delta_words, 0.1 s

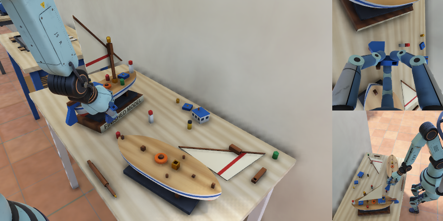R -205 451 674, 16 75 64, 96 -27 8, 15, tips 0 -13 146, 12 7 146, -18 9 149. Base. Camera 614, -1 57 82, 100 1 0

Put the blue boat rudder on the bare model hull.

R right 15 up 9 near 3 tipaway 3 cw 11 tipleft 7 close 15t500503499i495500498m508495497 B500500500
